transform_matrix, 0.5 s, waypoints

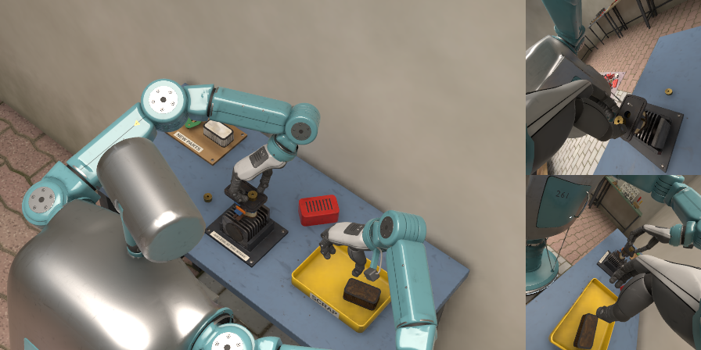R 439 -228 183, 0 0 -100, -1 100 0, 53, tips 15 13 125, 21 81 125, 4 80 126. L 457 35 174, 0 0 -100, 88 -48 0, 24, tips 15 -28 124, 21 -66 125, 4 -66 126. Base. Camera -411 -739 1680, 47 41 -78, 66 -75 1
right matrix: -1.000 -0.006 0.000 0.439 -0.006 1.000 0.004 -0.228 0.000 0.004 -1.000 0.183; gripper: 0.053; thumb: 0.015 0.013 0.125; index: 0.021 0.081 0.125; middle: 0.004 0.080 0.126
left matrix: 0.481 0.877 0.002 0.457 0.877 -0.481 -0.001 0.035 0.000 0.002 -1.000 0.174; gripper: 0.024; thumb: 0.015 -0.028 0.124; index: 0.021 -0.066 0.125; middle: 0.004 -0.066 0.126
base: 0.000 0.000 0.000

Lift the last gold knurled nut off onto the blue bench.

right matrix: -1.000 -0.006 0.000 0.439 -0.006 1.000 0.005 -0.227 0.000 0.005 -1.000 0.182; thumb: 0.015 0.012 0.125; middle: 0.004 0.081 0.126
left matrix: 0.736 0.677 0.004 0.458 0.677 -0.736 -0.001 0.035 0.002 0.003 -1.000 0.168; gripper: 0.013; thumb: 0.015 -0.029 0.125; index: 0.021 -0.056 0.125; middle: 0.004 -0.057 0.125
base: 0.000 0.001 0.000
